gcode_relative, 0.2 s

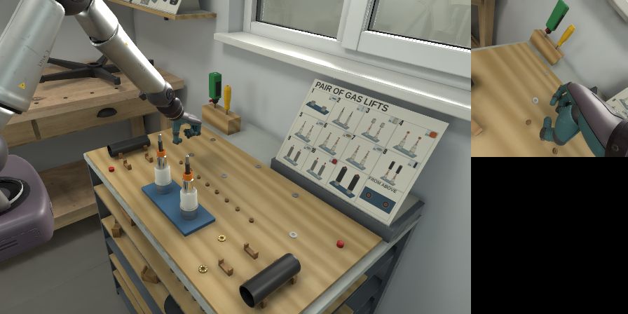R 606 154 97, -1 0 -100, 97 26 -1, 15, tips 17 26 106, 17 67 108, 6 44 74, -10 40 66, -21 39 60. Base. Camera 101 -680 629, 57 64 -52, 77 -64 5

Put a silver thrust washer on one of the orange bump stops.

G91 G1 X18.9 Y12.1 Z-20.7 A0.0 B0.0 C0.0 S15.0
